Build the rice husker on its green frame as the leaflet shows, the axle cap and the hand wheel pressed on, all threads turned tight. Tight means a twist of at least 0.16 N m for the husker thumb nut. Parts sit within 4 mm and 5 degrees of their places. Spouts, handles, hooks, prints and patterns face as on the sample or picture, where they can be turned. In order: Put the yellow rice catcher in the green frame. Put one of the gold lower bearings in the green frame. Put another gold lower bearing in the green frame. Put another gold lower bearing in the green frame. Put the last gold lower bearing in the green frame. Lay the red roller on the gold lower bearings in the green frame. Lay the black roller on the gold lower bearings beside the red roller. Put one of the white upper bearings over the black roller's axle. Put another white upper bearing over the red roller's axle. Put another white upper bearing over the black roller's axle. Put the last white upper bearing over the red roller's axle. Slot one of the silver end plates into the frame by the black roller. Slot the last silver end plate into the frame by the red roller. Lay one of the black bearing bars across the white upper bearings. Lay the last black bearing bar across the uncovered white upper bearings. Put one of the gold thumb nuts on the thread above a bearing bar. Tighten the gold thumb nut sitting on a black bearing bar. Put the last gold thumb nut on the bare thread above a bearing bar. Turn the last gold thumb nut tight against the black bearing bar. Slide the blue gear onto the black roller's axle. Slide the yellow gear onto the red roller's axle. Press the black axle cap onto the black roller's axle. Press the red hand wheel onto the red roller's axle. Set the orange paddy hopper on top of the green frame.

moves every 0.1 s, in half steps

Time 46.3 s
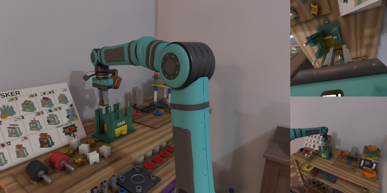C515 R447575498500600500424500565025

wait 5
R500496497
hold
hold
R500498497
hold
hold
R500504497
R500510497
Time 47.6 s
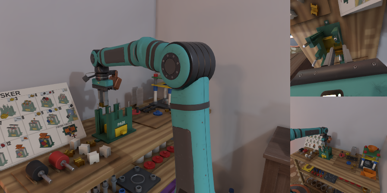C515 R447575498500600500424500565025

R500514497
R500512497
hold
hold
hold
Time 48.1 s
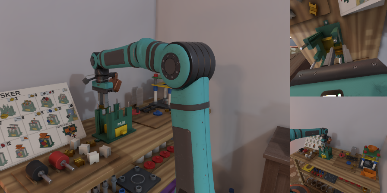C515 R447578498500600500424500565025

R502510499
R502526499
R502540499
R500544497
R502536496
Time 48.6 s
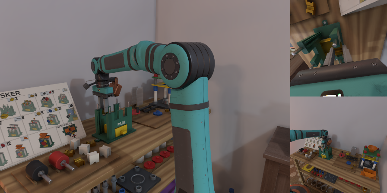C515 R447585498500600500424500565025

R500524497
hold
hold
hold
R502500499500500500510
R502500499500500500508
